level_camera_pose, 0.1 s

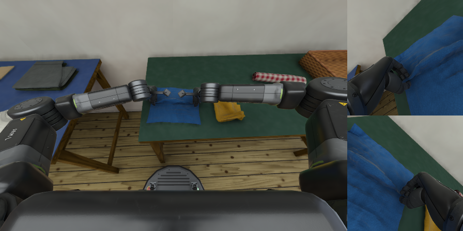R 121 517 402, 0 100 1, 2 -1 100, 4, tips 15 32 125, 21 50 125, 4 52 126, -13 52 122, -28 55 110. L -108 517 413, 1 100 1, -4 1 -100, 11, tips 15 -31 124, 21 -57 125, 4 -56 125, -13 -50 122, -28 -52 110. Base. Head 0 54. Camera 1332, 0 85 52, 100 0 0
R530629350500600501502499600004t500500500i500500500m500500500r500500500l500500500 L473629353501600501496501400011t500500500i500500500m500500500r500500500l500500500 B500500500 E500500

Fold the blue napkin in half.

R530630350501600500502500600000t500503500i500499500m500499500r500495500l500494500 L473631353500600500496500400001t500494500i500505500m500504500r500502500l501503500
